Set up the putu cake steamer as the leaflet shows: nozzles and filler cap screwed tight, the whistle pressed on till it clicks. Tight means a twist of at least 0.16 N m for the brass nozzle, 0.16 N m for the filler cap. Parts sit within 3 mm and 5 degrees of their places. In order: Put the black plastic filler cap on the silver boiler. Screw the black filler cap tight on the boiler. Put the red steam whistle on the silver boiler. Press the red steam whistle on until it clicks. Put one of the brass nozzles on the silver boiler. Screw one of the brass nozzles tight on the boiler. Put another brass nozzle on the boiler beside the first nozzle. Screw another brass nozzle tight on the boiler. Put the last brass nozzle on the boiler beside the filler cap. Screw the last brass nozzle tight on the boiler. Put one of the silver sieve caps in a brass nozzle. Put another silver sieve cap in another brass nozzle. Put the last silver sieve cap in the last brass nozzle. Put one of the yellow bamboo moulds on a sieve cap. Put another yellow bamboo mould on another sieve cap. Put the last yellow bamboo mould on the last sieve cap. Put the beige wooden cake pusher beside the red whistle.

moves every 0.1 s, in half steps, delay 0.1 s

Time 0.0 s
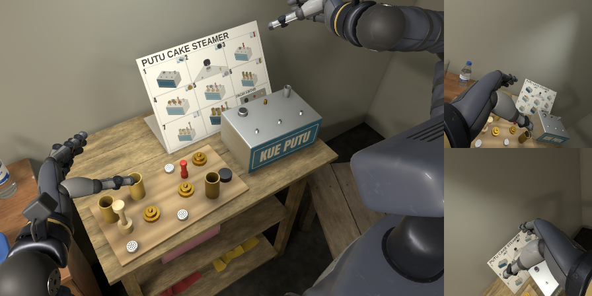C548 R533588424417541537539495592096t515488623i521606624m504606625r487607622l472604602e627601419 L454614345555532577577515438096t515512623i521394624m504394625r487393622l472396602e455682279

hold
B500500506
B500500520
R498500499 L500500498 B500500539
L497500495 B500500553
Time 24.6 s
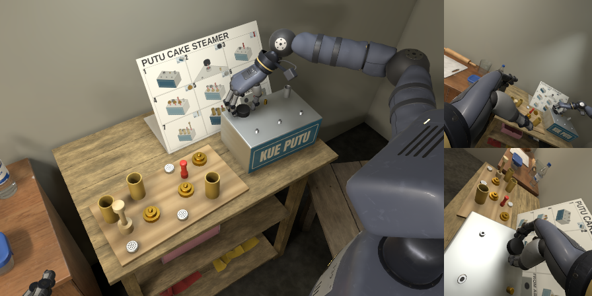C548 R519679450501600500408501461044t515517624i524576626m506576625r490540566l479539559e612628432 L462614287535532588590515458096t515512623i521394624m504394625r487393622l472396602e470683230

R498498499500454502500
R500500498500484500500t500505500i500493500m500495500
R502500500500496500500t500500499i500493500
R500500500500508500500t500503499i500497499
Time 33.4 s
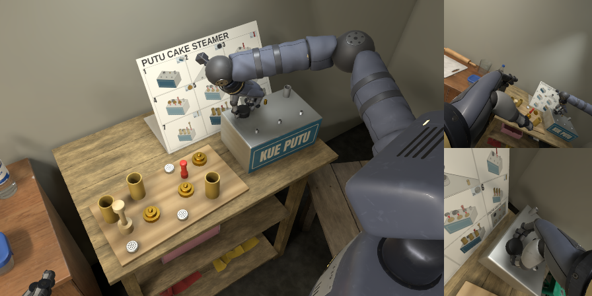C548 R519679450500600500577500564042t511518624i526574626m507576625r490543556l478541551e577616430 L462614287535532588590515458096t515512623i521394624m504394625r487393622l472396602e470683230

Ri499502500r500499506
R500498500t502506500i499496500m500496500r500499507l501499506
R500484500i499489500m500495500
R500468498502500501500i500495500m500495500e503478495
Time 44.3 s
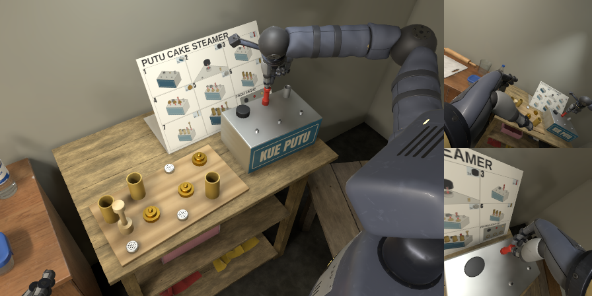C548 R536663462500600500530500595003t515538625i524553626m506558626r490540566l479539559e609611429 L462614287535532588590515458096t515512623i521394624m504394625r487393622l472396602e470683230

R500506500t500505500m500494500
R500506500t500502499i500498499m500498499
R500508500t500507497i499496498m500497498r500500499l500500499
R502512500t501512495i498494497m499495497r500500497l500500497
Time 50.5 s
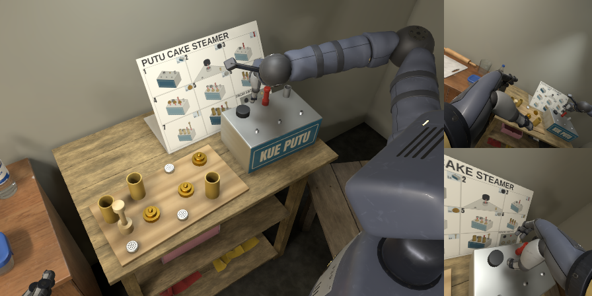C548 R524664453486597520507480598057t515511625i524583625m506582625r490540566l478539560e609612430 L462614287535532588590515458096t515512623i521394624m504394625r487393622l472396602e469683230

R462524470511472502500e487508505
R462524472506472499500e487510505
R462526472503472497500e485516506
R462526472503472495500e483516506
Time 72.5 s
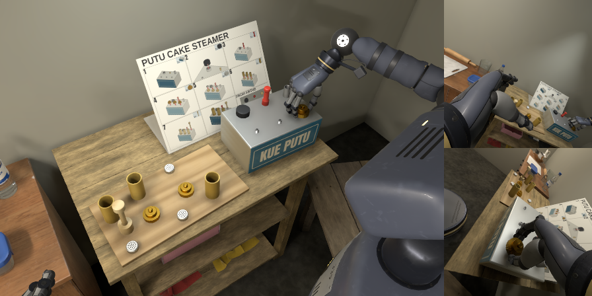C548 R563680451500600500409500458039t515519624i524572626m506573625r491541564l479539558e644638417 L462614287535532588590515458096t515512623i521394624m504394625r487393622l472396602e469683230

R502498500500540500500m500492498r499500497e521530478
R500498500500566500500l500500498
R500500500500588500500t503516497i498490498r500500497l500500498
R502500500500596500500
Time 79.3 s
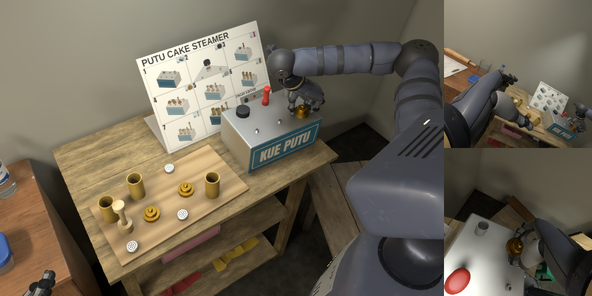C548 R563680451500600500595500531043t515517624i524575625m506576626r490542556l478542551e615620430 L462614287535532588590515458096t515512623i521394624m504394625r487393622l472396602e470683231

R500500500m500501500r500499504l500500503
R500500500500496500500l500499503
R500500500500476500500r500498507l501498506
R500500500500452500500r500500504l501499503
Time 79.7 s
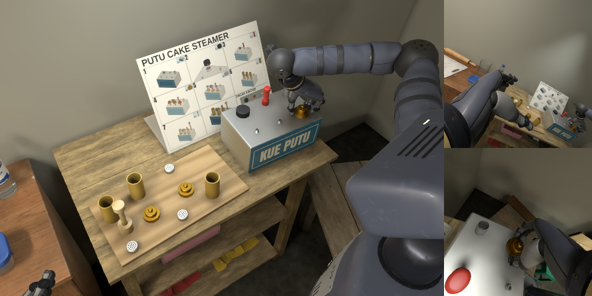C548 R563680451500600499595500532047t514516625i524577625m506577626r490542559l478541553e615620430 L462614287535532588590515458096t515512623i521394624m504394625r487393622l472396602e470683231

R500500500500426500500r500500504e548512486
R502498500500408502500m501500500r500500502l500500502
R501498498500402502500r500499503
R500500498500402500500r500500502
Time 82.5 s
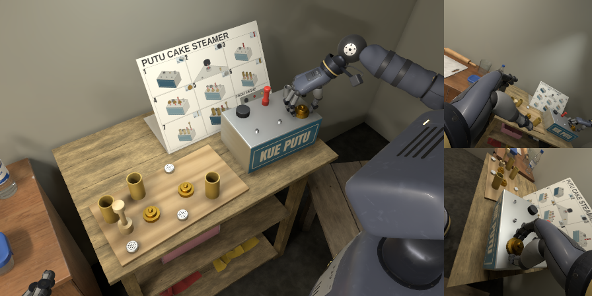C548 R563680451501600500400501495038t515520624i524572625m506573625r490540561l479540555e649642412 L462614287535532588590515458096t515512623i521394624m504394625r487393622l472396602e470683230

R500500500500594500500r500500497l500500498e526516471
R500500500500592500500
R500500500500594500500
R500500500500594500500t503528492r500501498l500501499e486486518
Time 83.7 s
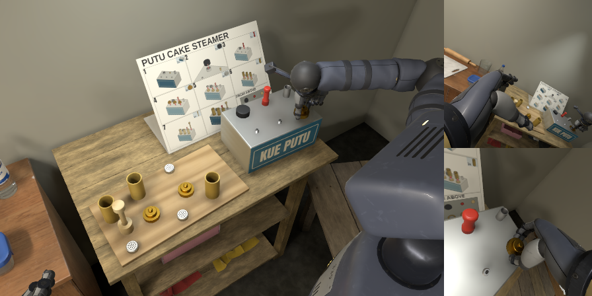C548 R562680452499600500560500580037t513520624i524572625m507573626r490543556l478542551e630629425 L462614287535532588590515458096t515512623i521394624m504394625r487393622l472396602e469683230

R501500498500562498500t507528492i498487497
R503500495498524500500
R503500495498506500500t512528493m499482494
hold
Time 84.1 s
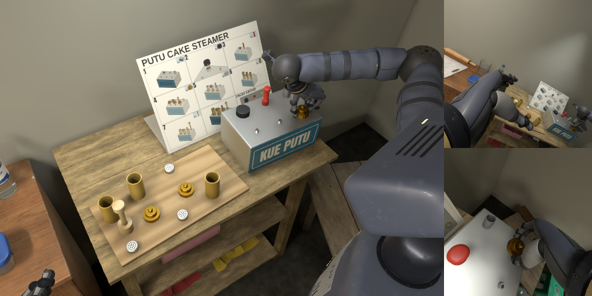C548 R562680452500600500585500552037t509521624i525571625m507574626r490543556l478542551e619624429 L461614288535532588590515458096t515512623i521394624m504394625r487393622l472396602e470683231

R501500498498504500500t513528492
R501500498498518500500e494492501
R501500498498532500500t514528492e480478503
R501500498500530500500
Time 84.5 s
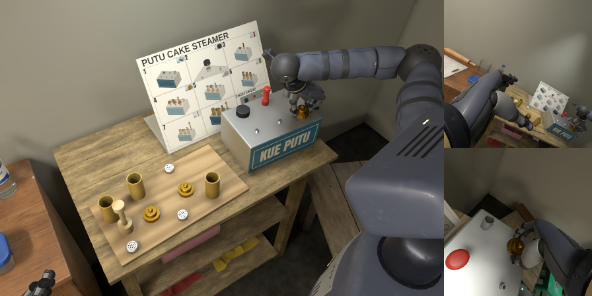C548 R562680452500600500589500545037t510521624i525571625m507574626r490543556l478542551e618623430 L462614287535532588590515458096t515512623i521394624m504394625r487393622l472396602e470683230

R501498496500522500500t511522495i497490498m499487496
R500500500t503508499i500496499m499496499
R500500502499502502500t499499500i501500500m500502500
Rt500498500i501501500m500503500
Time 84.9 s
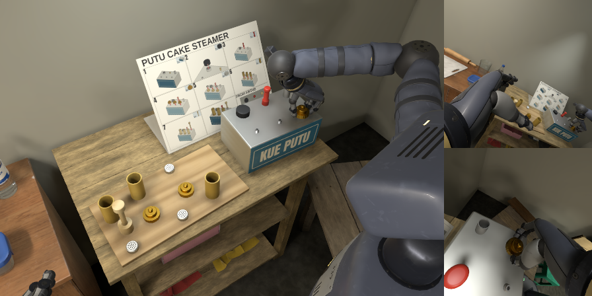C548 R563680451500600500594500534038t510520624i525573625m507573626r490543556l478542551e616621430 L462614287535532588590515458096t515512623i521394624m504394625r487393622l472396602e470683230

Rt500497500i500503500m500504500
Rt501496500i500504500m500505500
Rt503492500i499509500m500507500r500498504l500498504
Rt504494500i499506500r500499503l500499503
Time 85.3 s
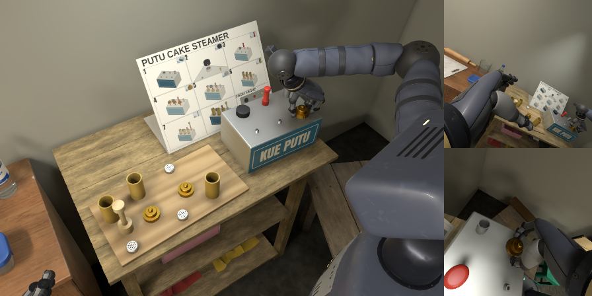C548 R563680451500600500594500534046t510516624i525576625m507578626r490543556l478542551e616621430 L462614287535532588590515458096t515512623i521394624m504394625r487393622l472396602e470683230

Rt504497500r500498507l501498506
R500496500i499501500m499501500r500499504
R500480500m499500500r500500504l500500503e497478497
R498462499t501499500i499501500m499501500r500500502l500500502e494458493
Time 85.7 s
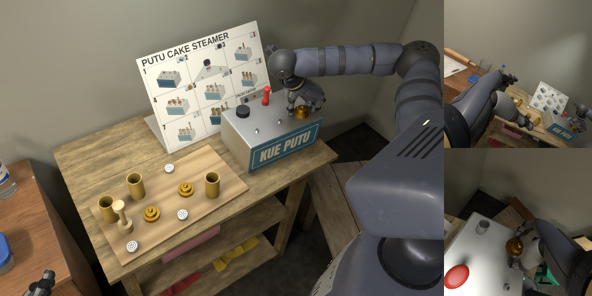C548 R563679451500600500594500534056t514511624i524582625m507582626r490541562l479539557e616621430 L462614287535532588590515458096t515512623i521394624m504394625r487393622l472396602e470683230

R492448494504498501500i500501500r500500502l500500502e496454491
R487444489507494502500e496456491
R474458479511488502500r500500502e488466495
R460478471513480503500r500499501e477472497
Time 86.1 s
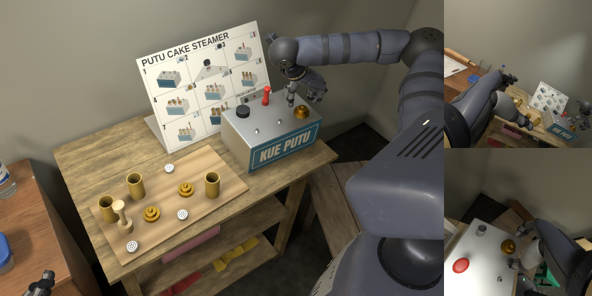C548 R560668450498600504593500537057t515511624i524583625m506583626r490541565l478539559e616612428 L462614287535532588590515458096t515512623i521394624m504394625r487393622l472396602e470683230

R453492468514474505500r500499501
R451498467514470505500
R453502466515466504500
R453506466515466504500
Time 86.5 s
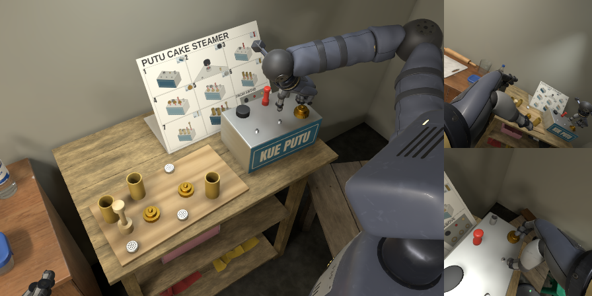C548 R550667443493599514583498556057t515511624i524583625m506583626r490540566l478539559e610607428 L462614287535532588590515458096t515512623i521394624m504394625r487393622l472396602e470683230

R453508466514466505500
R453510466514466505500e467482498
R453510466511466503500
R453508468508468500500
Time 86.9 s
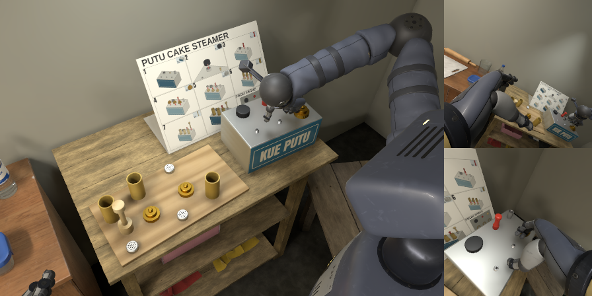C548 R539669436486596522566493575057t515511624i524583625m506583626r490540566l478539559e603603428 L462614287535532588590515458096t515512623i521394624m504394625r487393622l472396602e470683230

R453510468506468499500
R454512470503466497500
R454510470501466498500
R454510470503466497500
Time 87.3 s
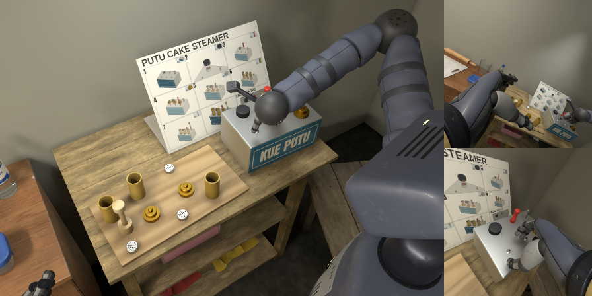C548 R528671429482596522545488589057t515511624i524583625m506583626r490540566l478539559e594601428 L462614287535532588590515458096t515512623i521394624m504394625r487393622l472396602e470683230

R451510469503466497500e463504499
R451510469503468497500e466510502
R454510470503468497500
R454510470503466497500
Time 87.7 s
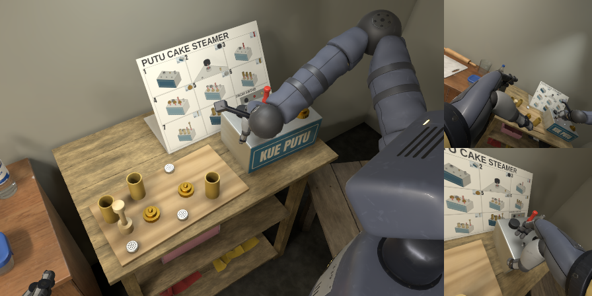C548 R517673422479596520521485597057t515511624i524583625m506583626r490540566l478539559e586602427 L462614287535532588590515458096t515512623i521394624m504394625r487393622l472396602e470683230

R453510468505466497500
R451510469506466499500e469520501
R451512469504468499500
R454512470504468499500
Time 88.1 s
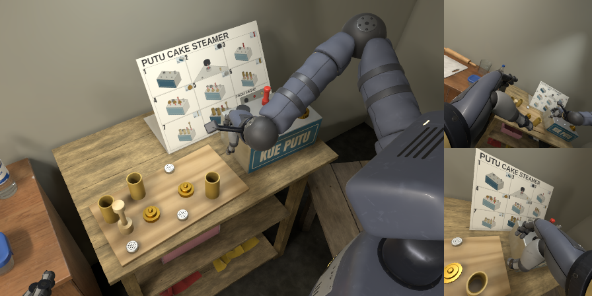C548 R506676415477596517495481598057t515511624i524583625m506583626r490540566l478539559e578603427 L462614287535532588590515458096t515512623i521394624m504394625r487393622l472396602e470683230

R454512470505466497500
R454512470503466495500
R452514471500468492500
R452518472499468488500e470496489
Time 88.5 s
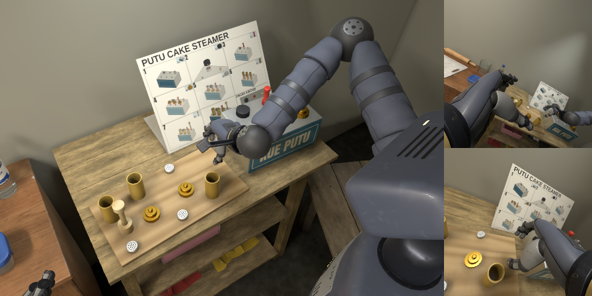C548 R496678408476596514469479593057t515511624i524583625m506583626r490540566l478539559e572605426 L462614287535532588590515458096t515512623i521394624m504394625r487393622l472396602e470683230

R452520472498466484500
R454522472496466484500
R457528473496466484500
R462536478496468484500
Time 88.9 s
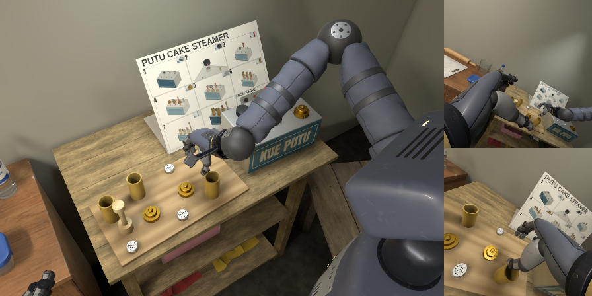C548 R486683402485599507445486582057t515511624i524583625m506583626r490540566l478539559e565605424 L462614287535532588590515458096t515512623i521394624m504394625r487393622l472396602e469683230

R467542481494472485500
R472546486494476485500e471514493
R481542490495482487500
R493534496496490491500
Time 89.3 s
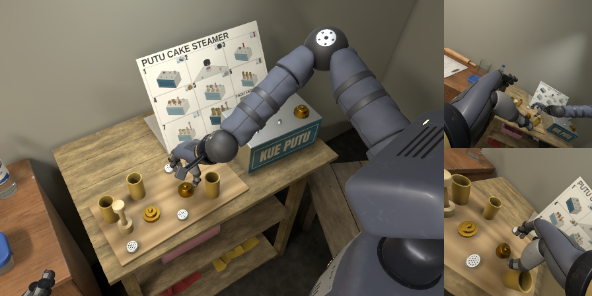C548 R479693398497600502428496569057t515511624i524583625m506583626r490540566l478539559e559608422 L462614287535532588590515458096t515512623i521394624m504394625r487393622l472396602e470683230

R500520498497496495500
R500506500500498498500
hold
hold
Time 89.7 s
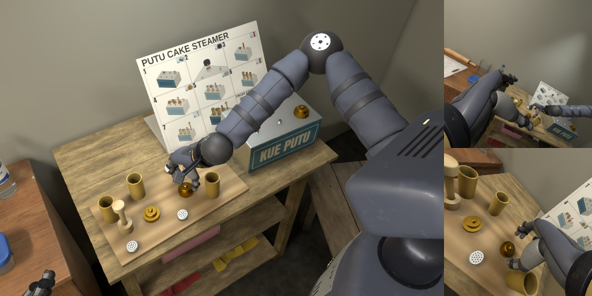C548 R479697397500600500425500566057t515511624i524583625m506583626r490540566l478539559e556611422 L462614287535532588590515458096t515512623i521394624m504394625r487393622l472396602e470683231

R500510502
R500522502
R502530500
R500530500
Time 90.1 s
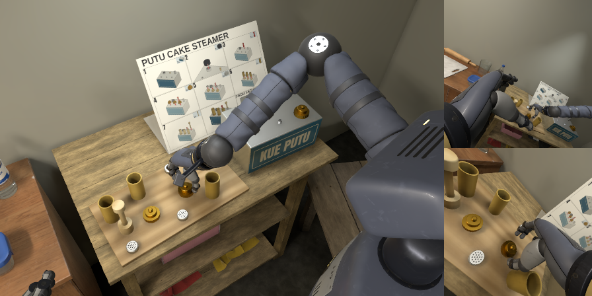C548 R478700397500600500425500566057t515511624i524583625m506583626r490540566l478539559e556612422 L462614287535532588590515458096t515512623i521394624m504394625r487393622l472396602e470683231

R500528500
R500526500t500505500i500496500m500496500
R500520500t500506500i500495500m500495500
R500512500i500495500m500495500
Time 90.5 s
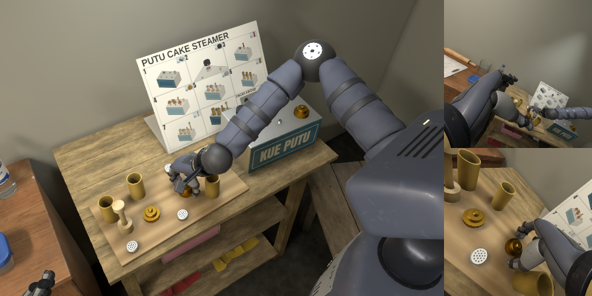C548 R478706397500600500425500567053t515513624i524581625m506581626r490540566l478539559e554617422 L462614287535532588590515458096t515512623i521394624m504394625r487393622l472396602e470683231

Rt500504500i500495500m500495500e506516507
Rt500504500i500495500m500494500
Ri500495500m500494500
Rt500503500i500495500m500494500
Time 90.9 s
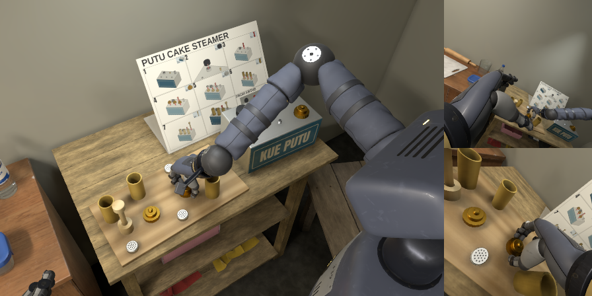C548 R478707397500600500425500566042t515517624i524575625m506575626r490540566l478539559e555619423 L462614287535532588590515458096t515512623i521394624m504394625r487393622l472396602e470683231

Ri500499500m500498499
Rt500510499i499497499m500496498r500500498l501500499
R502498500t501517497i499494498m500494497r500500497l501500497
R502482500501498504500t501518497i499493499m500493498
R502462500504496507500t501518497i499491499m500491498r500500497
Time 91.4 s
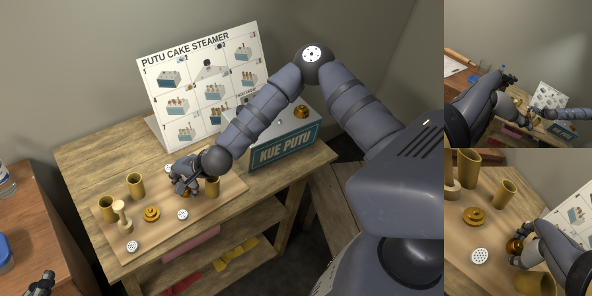C548 R479707397500600500425500566039t515519624i524573625m506573625r490540564l479539558e555619423 L462614287535532588590515458096t515512623i521394624m504394625r487393622l472396602e470683231

R502444500505490513500r500500497l501500498
R504432499508482517500i499490498l501501498
R511428503511476520500r500500497l500500498
R516432508513472519500t501517496i499491498l500500498e566474519
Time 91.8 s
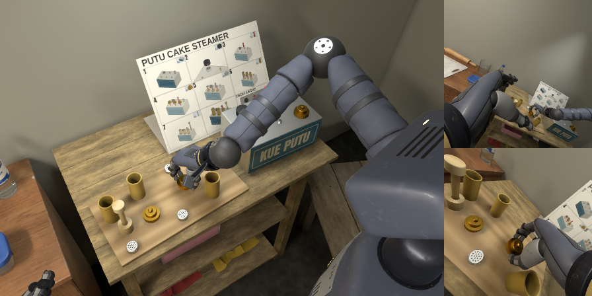C548 R479696397491600504421491560039t515519625i524573626m506573625r490540561l479540555e561615425 L462614287535532588590515458096t515512623i521394624m504394625r487393622l472396602e470683231

R528438514514472517500r500501497l500500498e577478518
R538444520516472515500
R545454526515472511500e602508521
R551464533513472503500r499501498l500501499e607518517
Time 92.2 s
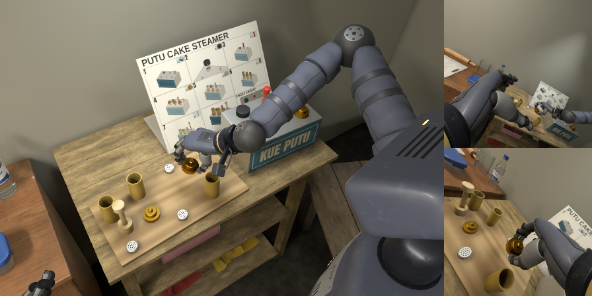C548 R484682401476596511412474540039t515519624i524573625m506573625r490541558l479540553e578611429 L461614287535532588590515458096t515512623i521394624m504394625r487393622l472396602e470683230

R556474538512472497500e607522509
R556480538511472493500e606526503
R556486538512472491500r500502499l500501499e598528497
R558490537512472491500e592528490
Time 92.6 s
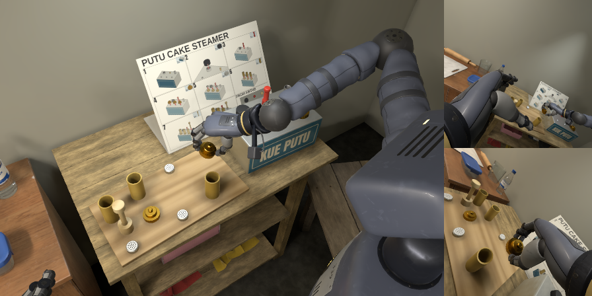C548 R496675409474595515406471518039t515519624i524573625m506573625r490541556l478541552e602616432 L462614287535532588589515458096t515512623i521394624m504394625r487393622l472396602e470683231

R558494537510472491500e587532485
R559494539510472491500e578538481
R559494541512472489500e567536480
R559496539512472489500
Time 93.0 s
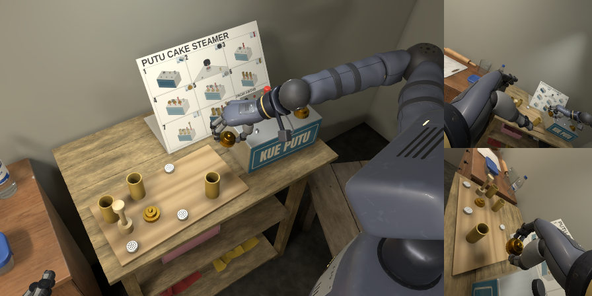C548 R509674417476596518403477495039t515519624i524573625m506573625r490543556l478542551e621623429 L462614287535532588590515458096t515512623i521394624m504394625r487393622l472396602e469683230

R558498537510472489500
R559496539509472487500
R559496539504472483500
R557498540497472480500
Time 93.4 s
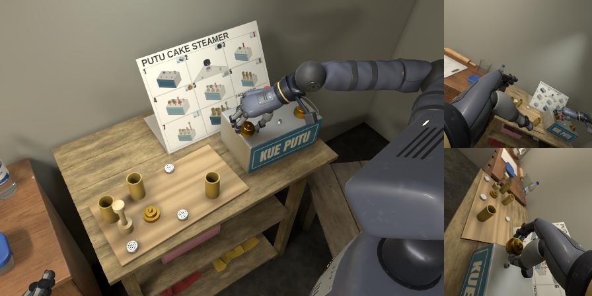C548 R522673426480596520405486474038t515519624i524573625m506573625r490543556l478542551e634630424 L462614287535532588590515458096t515512623i521394624m504394625r487393622l472396602e469683230

R555498540491470480500
R557498542489470478500
R555500540487472481500
R552506537486474483500
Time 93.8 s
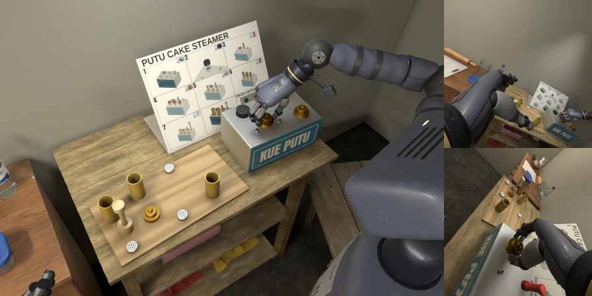C548 R536672435491599512411497454038t515519624i524573625m506573625r490543556l478542551e636631423 L462614287535532588590515458096t515512623i521394624m504394625r487393622l472396602e469683230

R540510529487480487500
R526510521489488490500
R513508509495494495500
R502504501498498499500
